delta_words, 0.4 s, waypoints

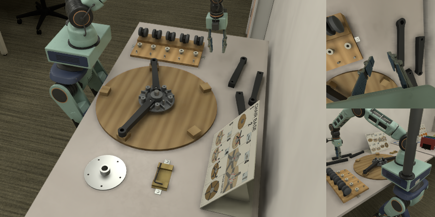R 290 997 1464, 13 99 -4, 95 -14 -27, 50. Base. Camera 1116, 1 70 71, 100 -1 0

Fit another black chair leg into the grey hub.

R right 0 ccw 1 B500542500
